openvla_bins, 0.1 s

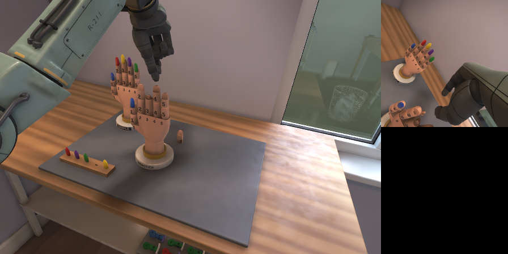R -89 -148 600, 15 84 53, 3 -54 84, 16, tips 20 32 149, 21 80 150, 8 54 85, -13 49 78. Base. Camera 1206, 6 -85 -52

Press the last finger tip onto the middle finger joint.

136 134 140 128 117 123 36 128 128 128 128 128 128 128 128 128 128 128 128 128 128 128
